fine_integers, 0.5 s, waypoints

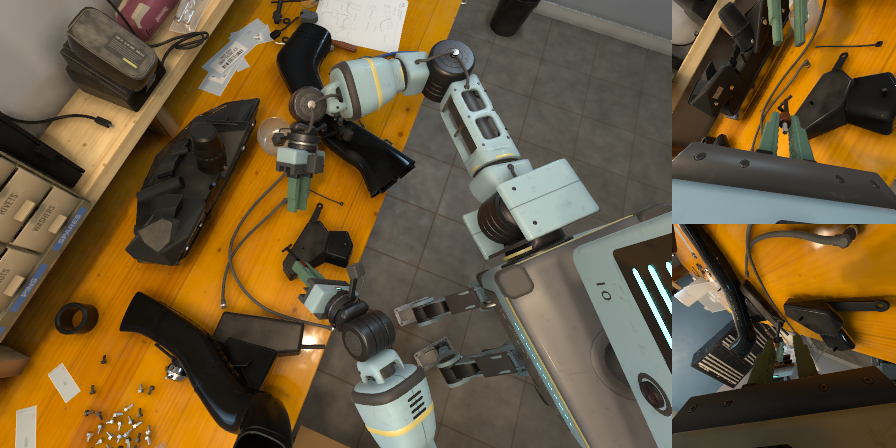R 411 -460 1076, 43 73 -54, -63 -18 -75, 26. L 450 -330 1056, 31 -82 -48, -63 20 -75, 14. Camera 452 -192 1770, -14 -27 -95, -92 39 3
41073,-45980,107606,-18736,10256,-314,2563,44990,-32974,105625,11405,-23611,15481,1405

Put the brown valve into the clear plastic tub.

44194,-40050,105300,-16220,12035,1722,2563,44990,-32969,105632,11413,-23603,15484,0
